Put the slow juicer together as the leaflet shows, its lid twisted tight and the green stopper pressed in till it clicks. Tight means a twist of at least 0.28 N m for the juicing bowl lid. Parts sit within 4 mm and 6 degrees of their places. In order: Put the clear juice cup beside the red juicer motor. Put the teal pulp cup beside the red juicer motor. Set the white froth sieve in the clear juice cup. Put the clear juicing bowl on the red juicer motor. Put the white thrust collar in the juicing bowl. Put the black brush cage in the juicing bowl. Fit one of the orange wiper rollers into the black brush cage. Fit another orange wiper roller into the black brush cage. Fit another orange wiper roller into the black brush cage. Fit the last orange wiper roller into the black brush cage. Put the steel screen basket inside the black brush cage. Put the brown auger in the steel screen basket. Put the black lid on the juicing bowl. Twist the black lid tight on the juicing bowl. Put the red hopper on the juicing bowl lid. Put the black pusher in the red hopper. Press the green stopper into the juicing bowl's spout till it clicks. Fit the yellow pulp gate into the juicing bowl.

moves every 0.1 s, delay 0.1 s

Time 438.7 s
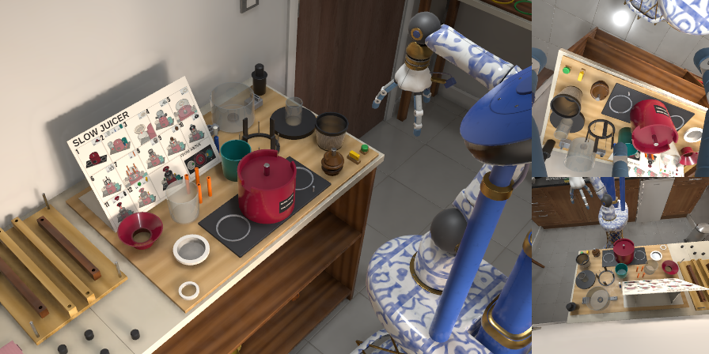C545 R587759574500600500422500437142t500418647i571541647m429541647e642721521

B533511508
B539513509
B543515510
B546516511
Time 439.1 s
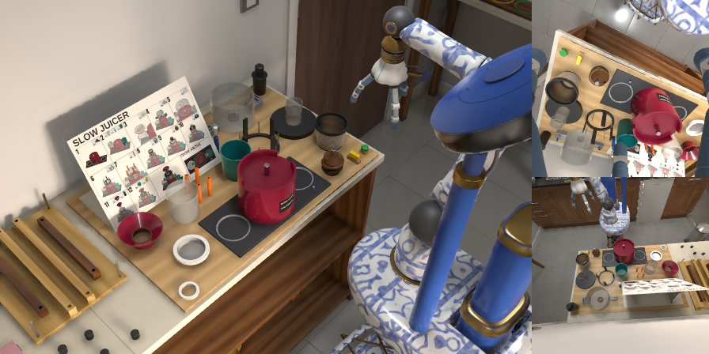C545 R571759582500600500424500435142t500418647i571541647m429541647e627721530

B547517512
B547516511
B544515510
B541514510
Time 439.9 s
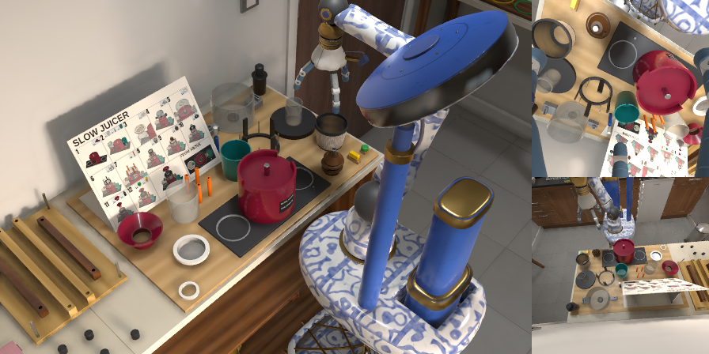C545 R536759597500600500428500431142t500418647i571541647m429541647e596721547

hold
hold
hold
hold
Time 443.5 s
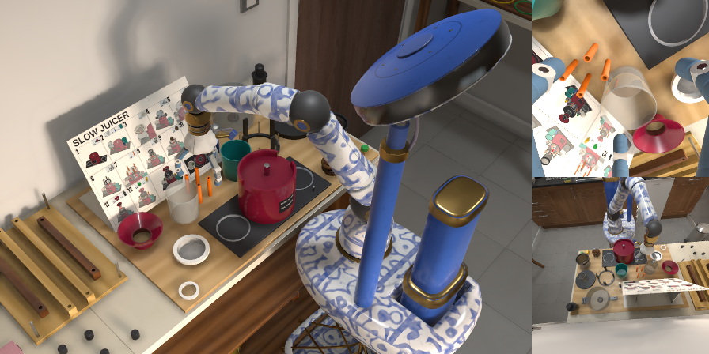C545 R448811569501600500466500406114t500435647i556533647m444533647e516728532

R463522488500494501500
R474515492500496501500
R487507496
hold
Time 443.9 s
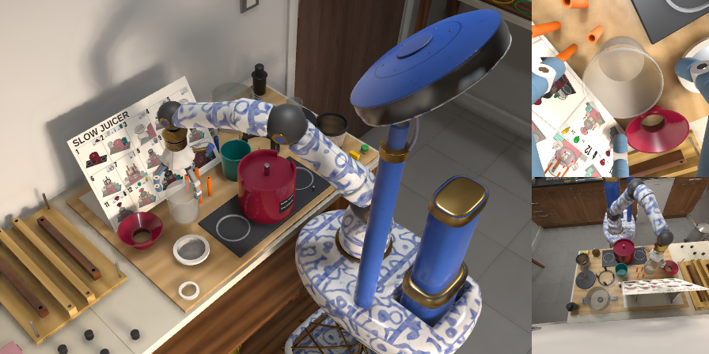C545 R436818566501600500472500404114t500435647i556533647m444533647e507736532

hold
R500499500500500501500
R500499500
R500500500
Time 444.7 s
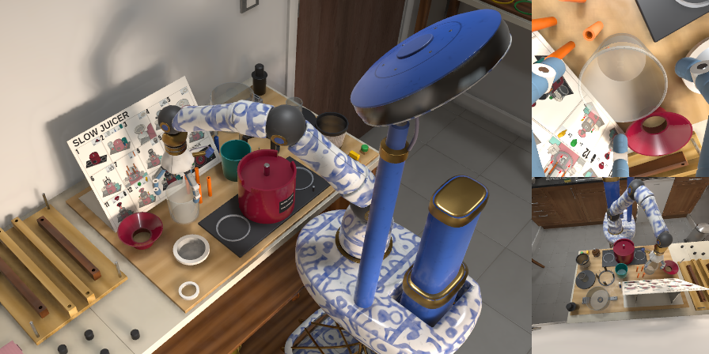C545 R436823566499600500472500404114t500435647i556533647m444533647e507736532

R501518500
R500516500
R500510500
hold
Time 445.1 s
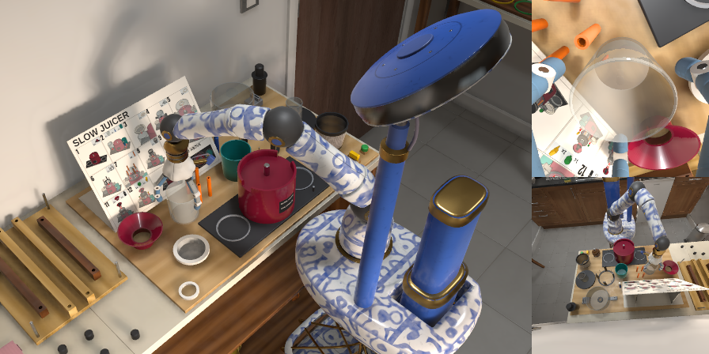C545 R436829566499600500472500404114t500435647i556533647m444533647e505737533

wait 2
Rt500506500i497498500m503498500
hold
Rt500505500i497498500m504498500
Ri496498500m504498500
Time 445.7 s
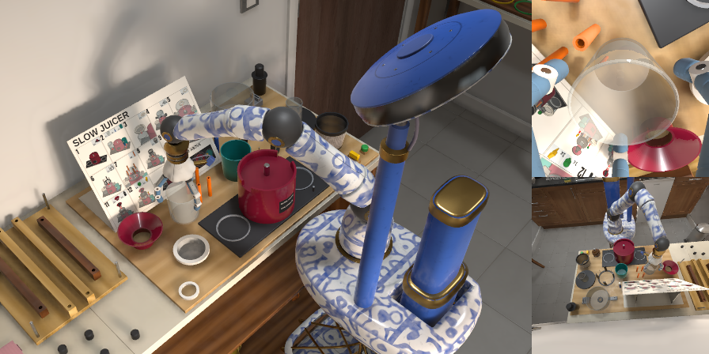C545 R436829566499600500472500404106t500440647i554531647m447531647e505737533

Rm504498500
Rt500501500i496498500m504498500
Rt500502500i496498500m504498500
Rt500503500i496498500m504498500
Rt500503500i496498500m504498500
Rt500503500i496498500m504497500
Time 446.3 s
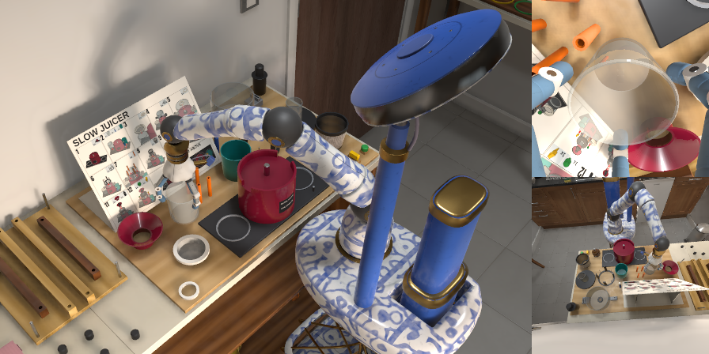C545 R436829566499600500472500404094t500444647i548528647m453527647e505737533

Rt500503500i501500500m504497500
Rt500503500m499500500
Rt500503500m499501500
Rt500504500
hold
Rt500502500i495498500m505498500
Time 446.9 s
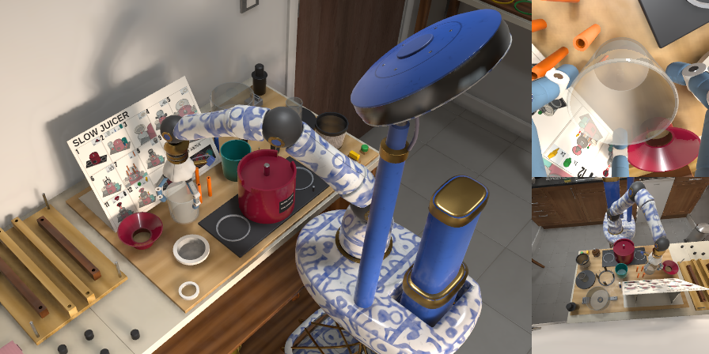C545 R436829566499600500472500404092t500449647i549528647m453527647e505737533

Rt500505500i490495500m509495500
Rt500508499i487492499m513492499
Rm512493499
Rm511494499
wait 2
R500489500
R501477500e505495496
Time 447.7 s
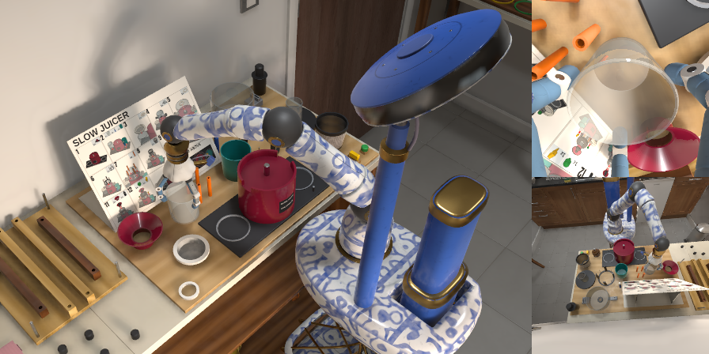C545 R436829566499600500472500404088t500449646i547527647m455525647e506737533

R503464498500498500500
R507457496500496500500
R513458494500492500500
R519466491500489500500
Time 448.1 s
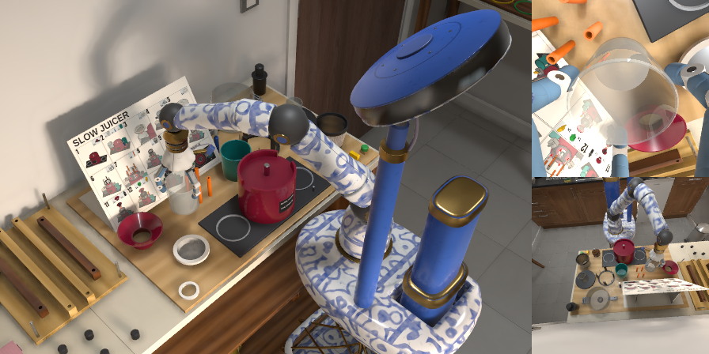C545 R438814565499600500476500403088t500449646i547527647m455525647e512731531

R525482488500488499500
R530497485500488499500
R535512482500486500500
R540521480500484500500
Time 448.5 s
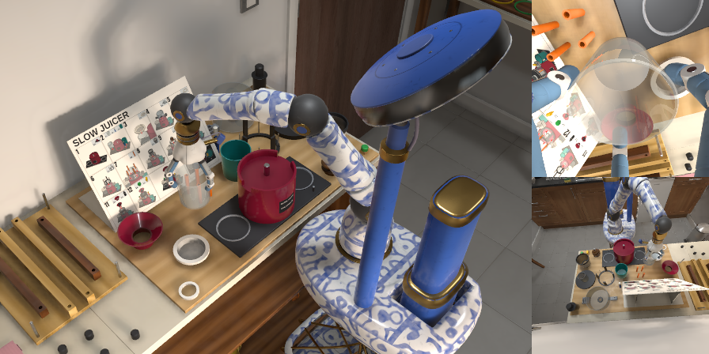C545 R449808559499600500493500400088t500449646i547527647m455525647e525723529

R544525479500483500500
R542525479499483500500
R534520483500486499500
R524514488500491499500i489492499
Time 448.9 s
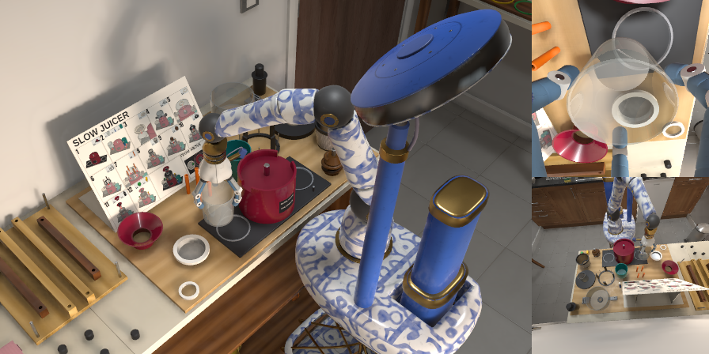C545 R466819550498600499518500402088t500449646i547527647m455525647e537718529

R512507494500495499500
R504502498
hold
hold
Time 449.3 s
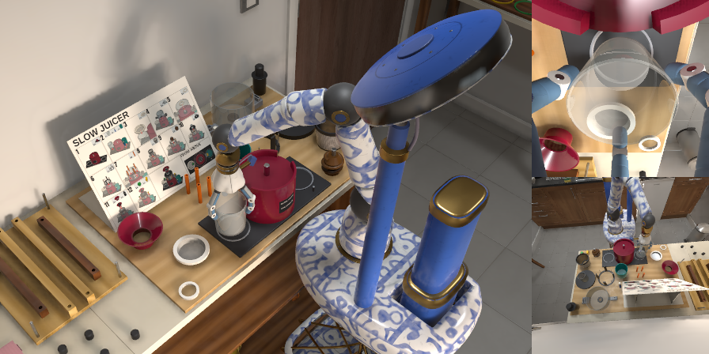C545 R471822547499600500524500403088t500449646i547526647m455525647e539717529

R503505504
R506511507
R505514505
R502512502
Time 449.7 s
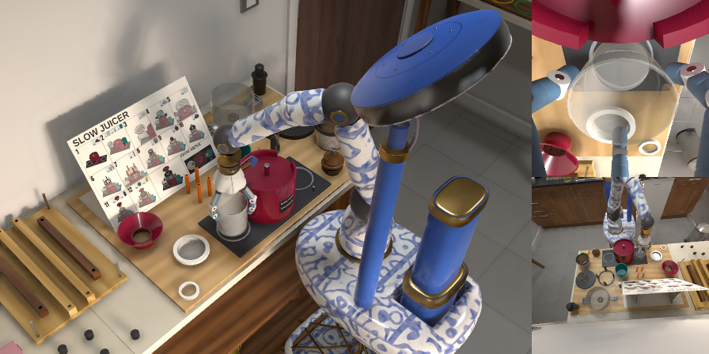C545 R472825549499600499524500403089t500449646i548526647m455525647e537717529

R500507500
hold
hold
hold
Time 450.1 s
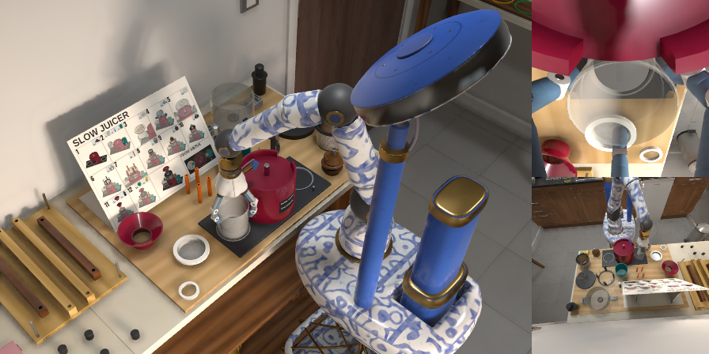C545 R472827549499600500524500403089t500448646i548526647m455525647e536718529

Rt500504500i494497500m505497500
Rt500499500i500500501m500500501
Ri501500500m499501500
Rt500498500i501501500m499501500
Rt500498500i502501500m498501500
Rt500497500i502501500m498501500
Rt500492500i506505500m493505500
Ri504504499
Rm495504499
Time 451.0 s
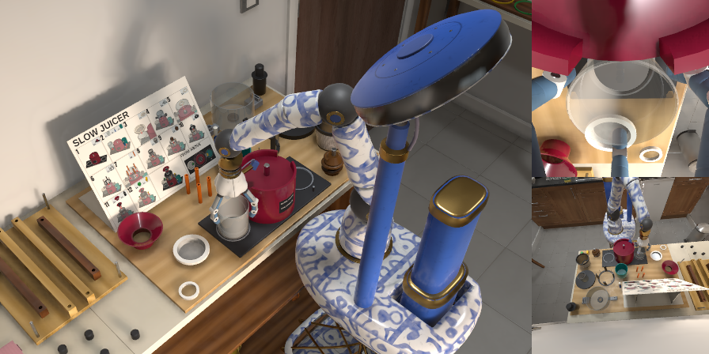C545 R472827549499600500524500403102t500441647i553529647m449528647e536718529

Ri500501500
hold
hold
R500492500
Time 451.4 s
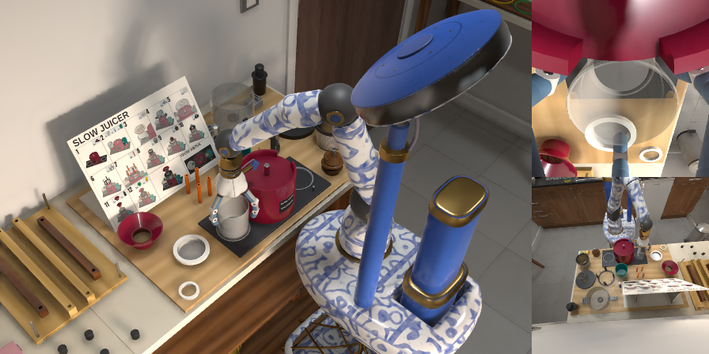C545 R472827549499600500524500403108t500438646i554531647m446531647e536718529

R500477500
R500473500
R500484500
hold
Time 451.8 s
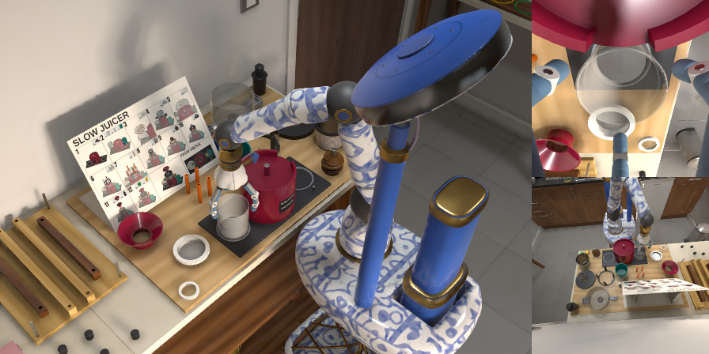C545 R473819549499600500524500403108t500438646i554531647m446531646e541716529

hold
hold
R500491500t500507500i496498500m505497500
R500481501t500512500i491495500m510494500
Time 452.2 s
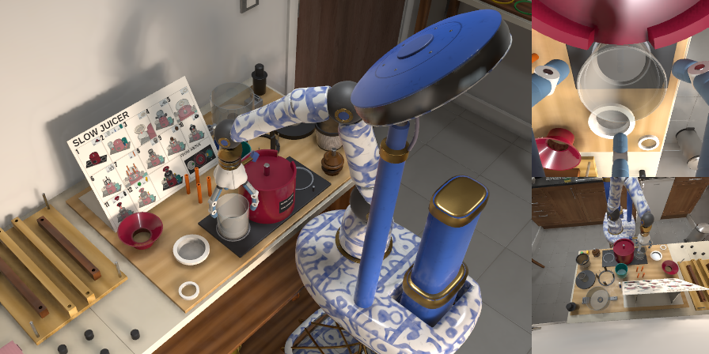C545 R472818549499600500524500403106t500440647i553531647m447531646e541716530

R499474505t500512500i490494500m511494500
R498473512t500507500i490494500m511494500
R495479525500498500500t500503500i490494500m511494500
R493487537500497500500t500503500i490494500m510494500e487503503
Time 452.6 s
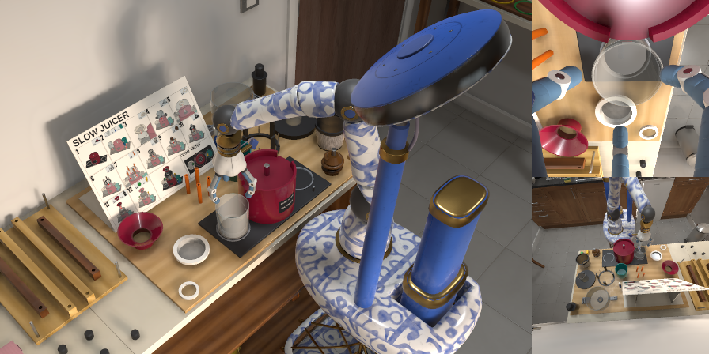C545 R472808555499600500525500403079t500451647i541524647m460523646e544716531

R491494546500497499500t500506500i490494500m510494500
R490498551500497499500t500511500i489494500m510494500
R490501554500497500500t500512500i489494500m510494500
R490502553501497501500t500512500i489494500m510494500
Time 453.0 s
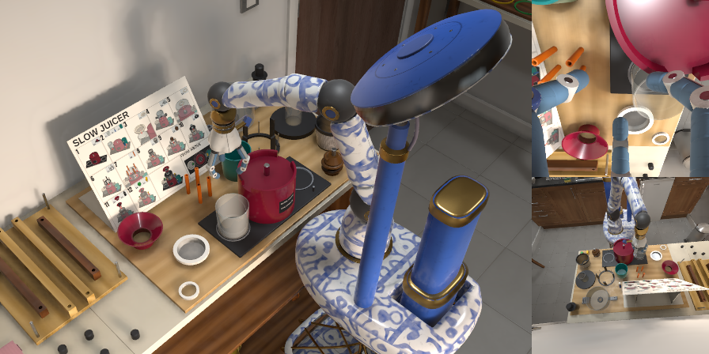C545 R468806575500600499529499404053t500462647i529516647m472516647e534719535

R490502553501497501500t500512500i495497500m504497500
R489503553501497500500t500512500i495497500m504497500
R490506553501497500500t500502500i496497499m504498499
R490507553501497500500t500504498i490494497m510495497
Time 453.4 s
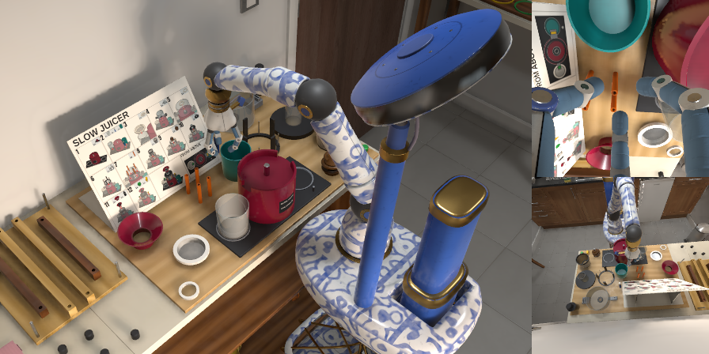C545 R464808598500600499534499406034t500475647i521512647m478512646e522726545

R490507553501497501500t500501500i499499500m501500500e475525529
R490508553501497501500t500505499i497499499m502499499
R490510550501497501500t500500501i503502501m497502501
R491512548500497501500t500501500i499500500m501499500
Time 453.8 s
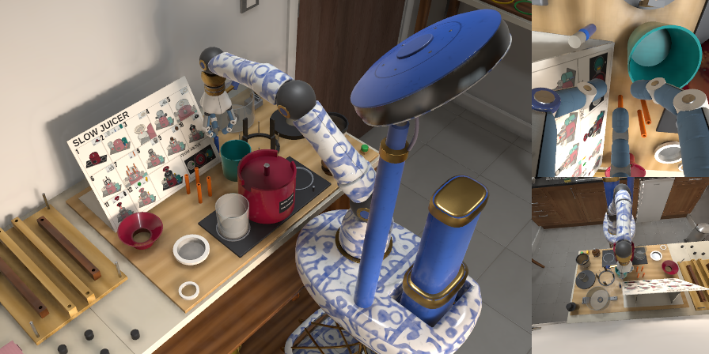C545 R460811620500600499538499408027t500477646i518510646m482511645e513738559

R493512538t500500501i502501501m498501501
R495510525501499500500
R497505512
hold
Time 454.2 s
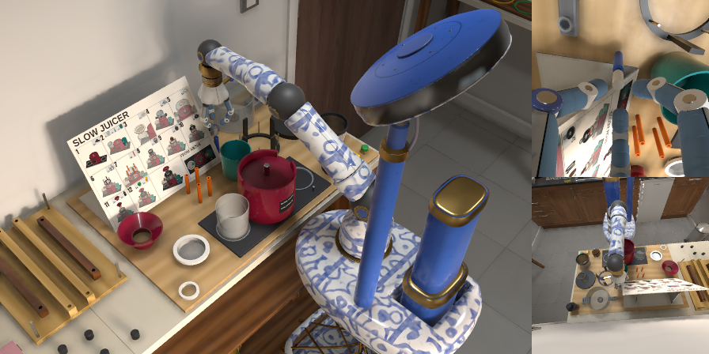C545 R459815632501600499540499408029t500477647i519511647m480511646e509748569

hold
hold
hold
R500506499500499501500
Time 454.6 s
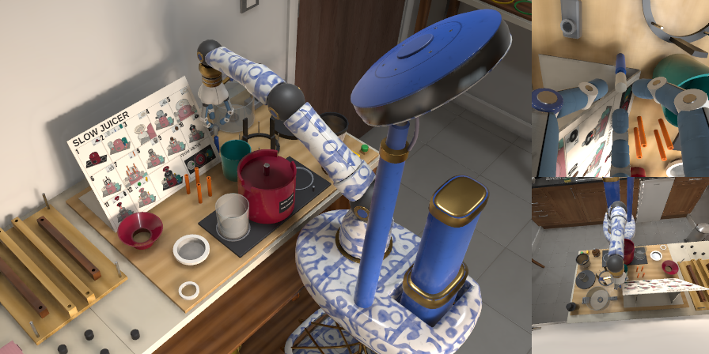C545 R458815632500600500540500408029t500477647i519511647m480511646e509748569

R500513498
R500520498
R500523499
R500516500
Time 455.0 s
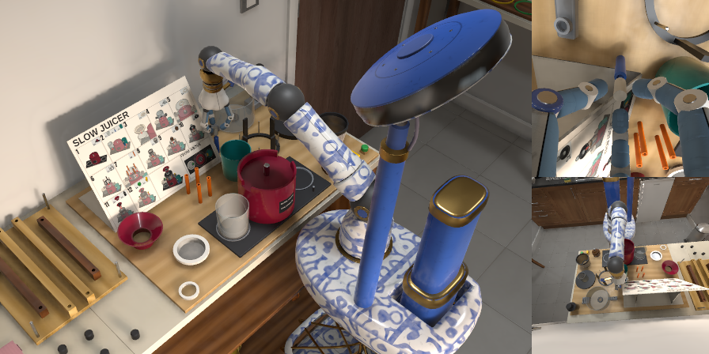C545 R458823631500600500541500409029t500477647i519511647m480511646e509748568

R500506500
hold
hold
Rt500503500i498499500m502499500
Rt500506500i496498500m504498500
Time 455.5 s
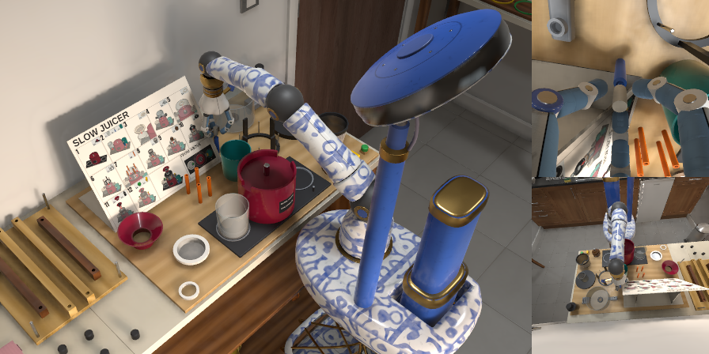C545 R458824631500600500541500409028t500478647i519511647m480511646e509748568

hold
Rt500506500i496497500m504498500
Ri496497500m504498500
Rm504498500
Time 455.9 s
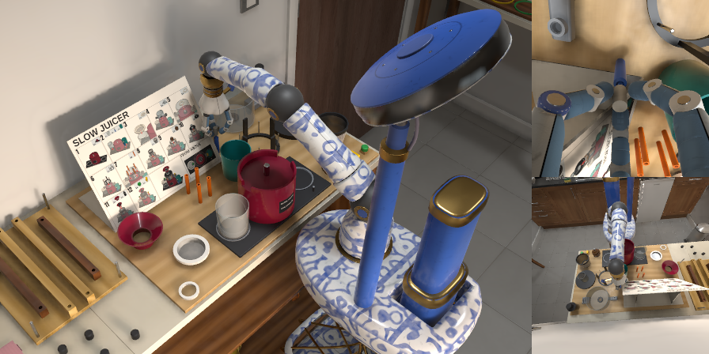C545 R458824631500600500541500409017t500485647i514508647m485509646e509748568

Rt500503499i497498499m502498499
Rt500501500i499500500m502499500
hold
Rt500499500
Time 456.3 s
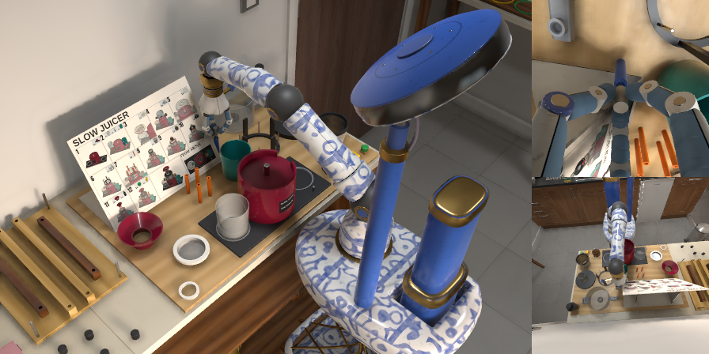C545 R458824631500600500541500409013t500486647i513507647m487508647e509748568

hold
hold
R500489500
R501477499500501500500
R507463496500505500500t500501500e506488492
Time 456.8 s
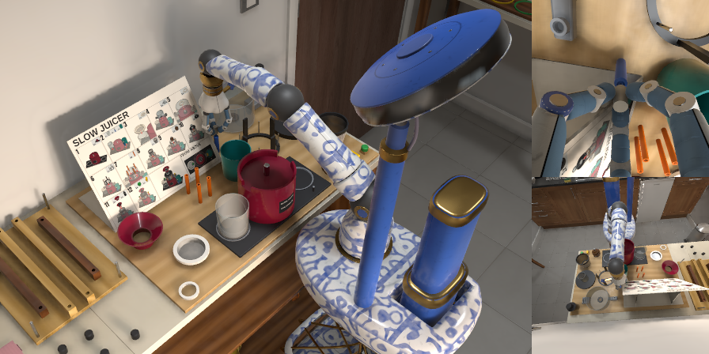C545 R458820631499600500540500409013t500485647i513507647m488507647e509747568

R513454493500511500500e509481487
R518451489500516500500
R523454486500518500500
R531463482500519499500
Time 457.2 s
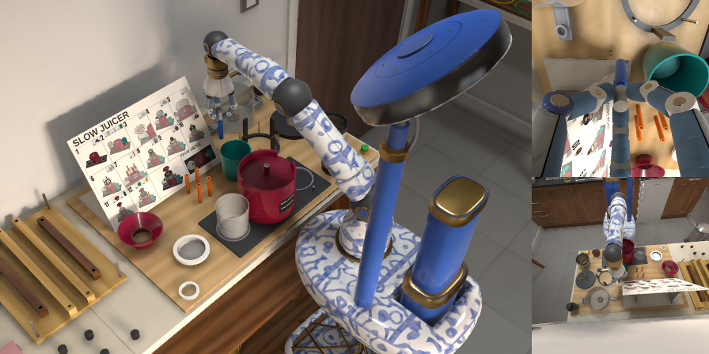C545 R465801627499600501521501402013t500486647i513507647m488507647e515737561

R537474478499520499500
R542486475499520499500
R546495473500520500500
R549502471500520499500
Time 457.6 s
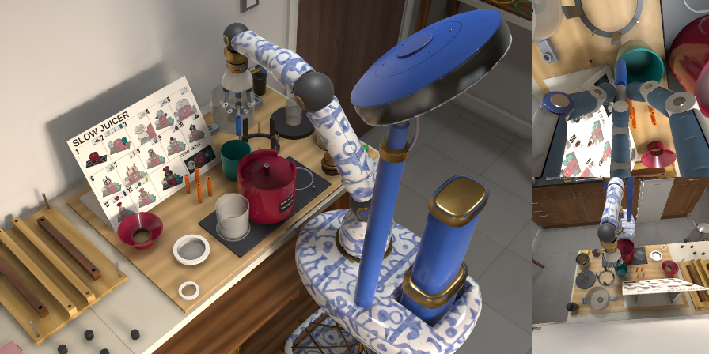C545 R482794616498600501492501400013t500486647i513507647m488507647e529723549

R551506471499520499500
R550510471499520499500
R549513472499519499500
R548516471500519499500
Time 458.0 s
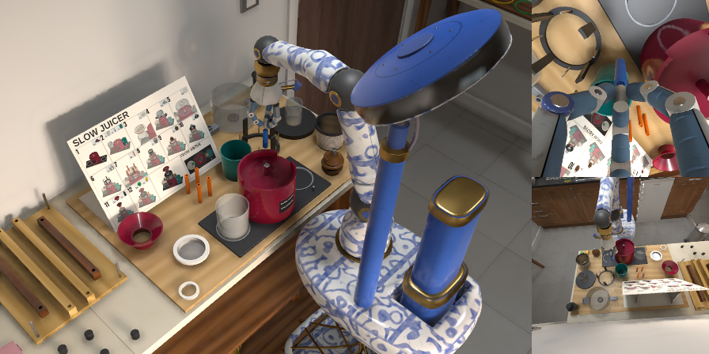C545 R503797604498600501464500407013t500486647i513507647m488507647e549715539

R548517472500520499500
R548517472499520499500
R547518472499519499500e553501488
R541518476499517499500
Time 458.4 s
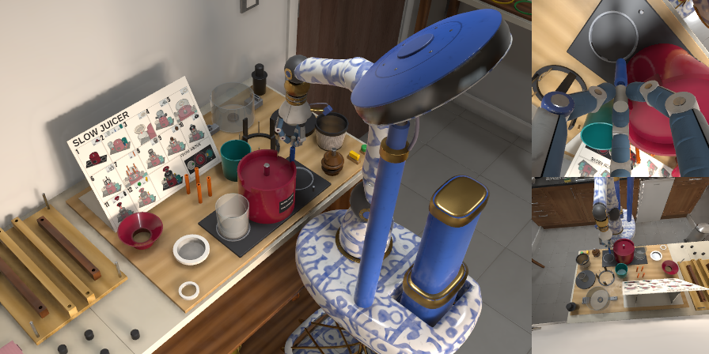C545 R522805592499600501439500421013t500486647i513507647m488507647e572713532

R533519480499514499500
R521521488500509499500
R510521494500504499500
R504513498
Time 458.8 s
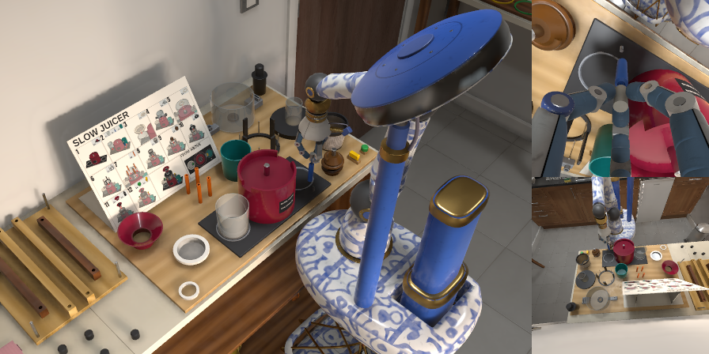C545 R532813586499600501428500430013t500486647i513507647m488507647e580714530

hold
R500500500500500500500
R500500500
hold
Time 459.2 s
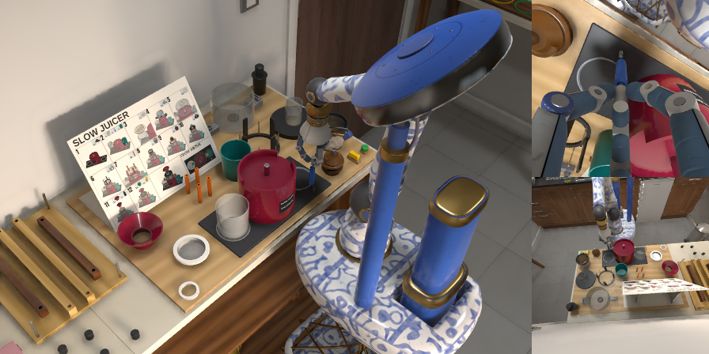C545 R532815585499600501428500430013t500486647i513507647m488507647e579714530

hold
hold
hold
hold
R503503499
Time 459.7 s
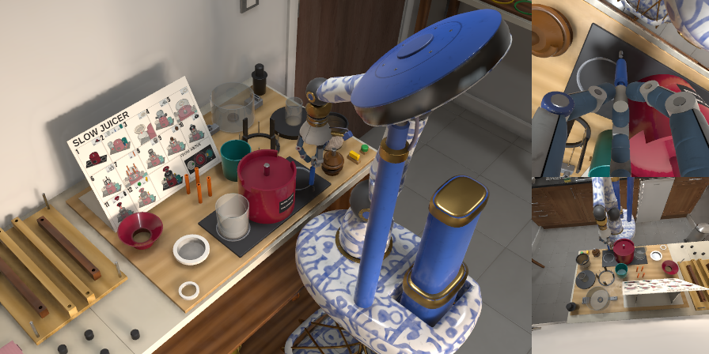C545 R532815585499600501428500430013t500486647i513507647m488507647e579714530

R506506499
R505509499500500499500
R502511500
R500511500
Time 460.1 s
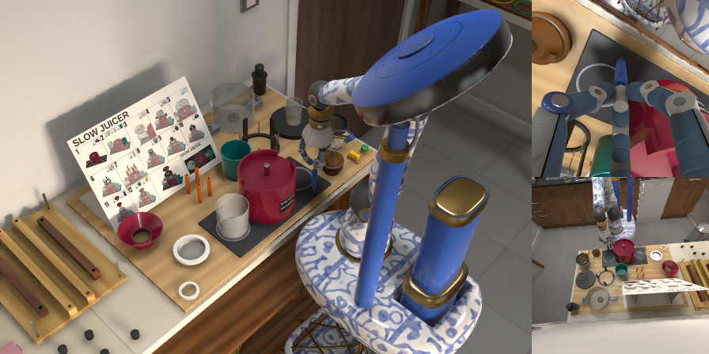C545 R534818585500600501428501430013t500486647i513507647m488507647e578714530

R500510500
R500509500
R500508500
R500505500
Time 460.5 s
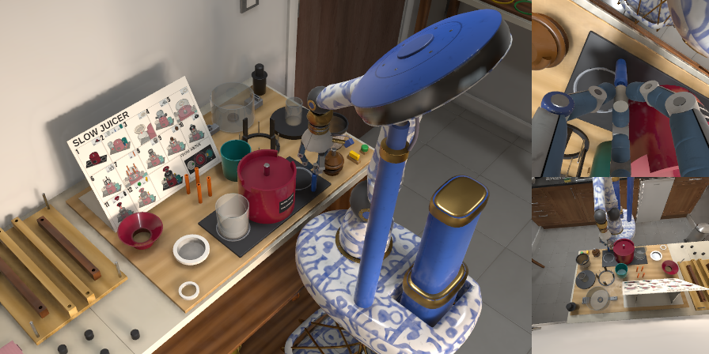C545 R534822585500600501428501430013t500486647i513507647m488507647e575714531

hold
hold
Rt500497500i501501500m498501500
Rt500492499i506503499m494503500
hold
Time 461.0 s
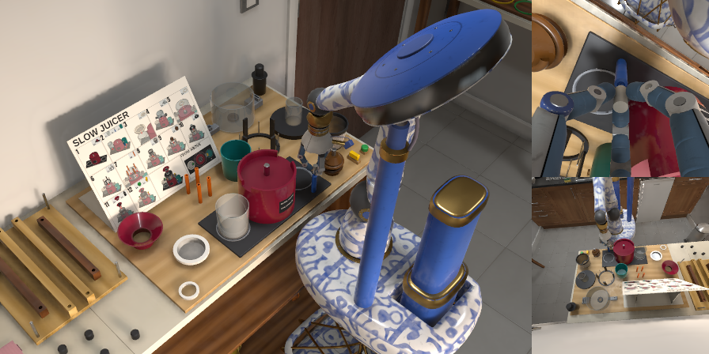C545 R534823585500600501428501430017t500483647i514508647m486508646e574714531

Rt500496500i504502500
hold
hold
R500490500t500494500i505503500m494503500
R500478500t500488500i510506500m490506500
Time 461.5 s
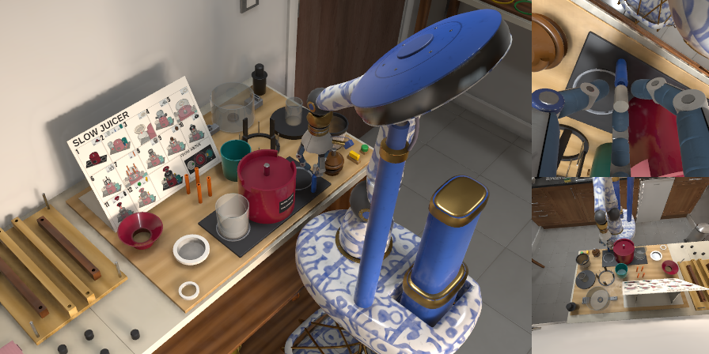C545 R534822585500600501428501430026t500479647i518510647m482511647e576714531

R498465500t500484500i514508500m486508500
R494458502500501500500t500483500i516509500m484509500
R483460506t500483500i516510500m484509500
R471467511499502500500t500483500i517510500m484510500
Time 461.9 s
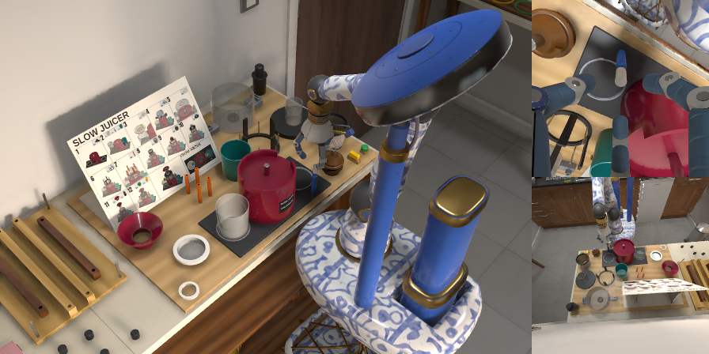C545 R532807586500600501428501431063t500459647i534519647m466519647e582715529

R458479516499503500500t500482500i517510500m484510500
R450488519500504500500t500484500i515509500m485509500
R447495520500504501500
R446499520500503501500
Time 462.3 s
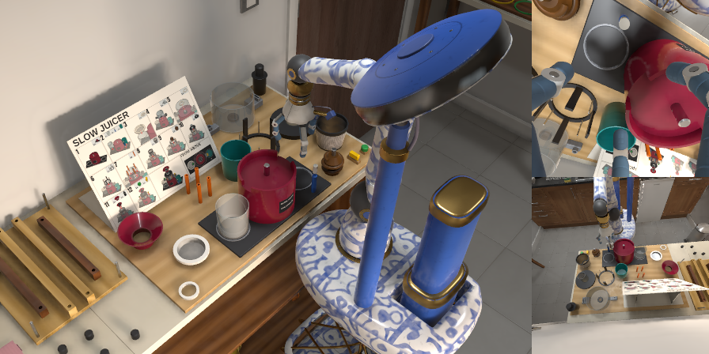C545 R515799593501600501425501434107t500438647i553531647m447531647e563713534

R446502521500503501500
R446504520500504501500
R448510520500504501500
R451518519500504501500
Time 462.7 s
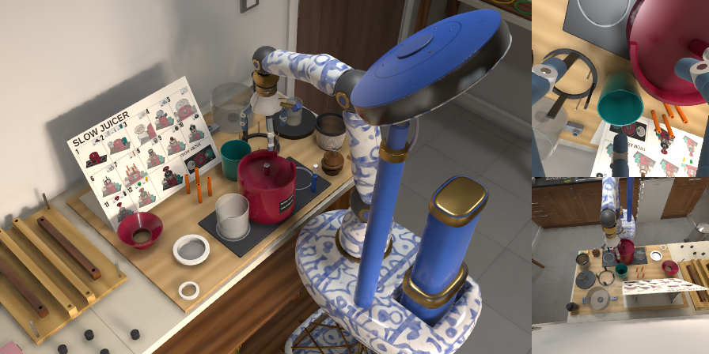C545 R492800601500600500421500438113t500436647i556533647m444532647e539718541

R459531516500504501500
R467539513501504501500e461521511
R478537508501504501500
R488528504
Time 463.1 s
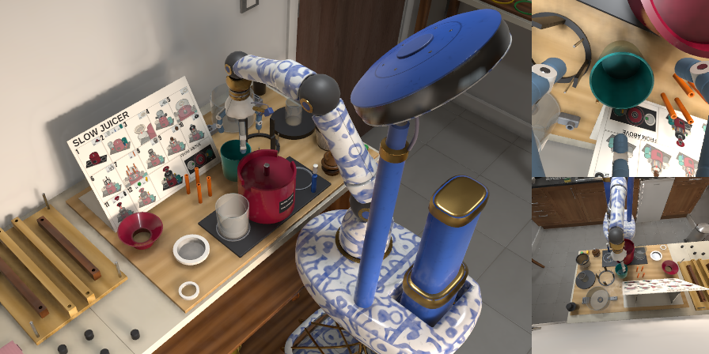C545 R477812608501600500418500442113t500436647i556533647m444533647e523726547

R496515502
hold
hold
hold
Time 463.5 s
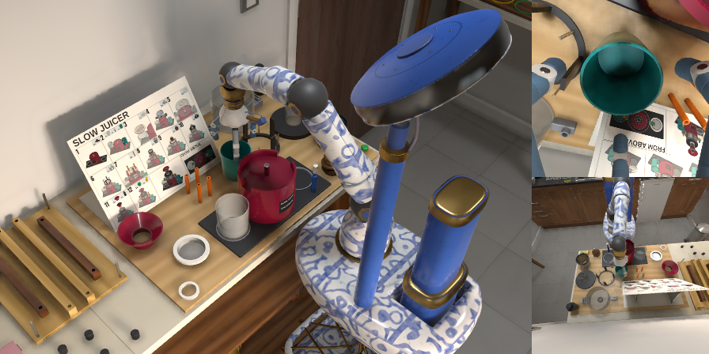C545 R475818609500600500417500444113t500436647i556533647m444533647e521728547

R501507500
R501514498
R500518498
R500518499
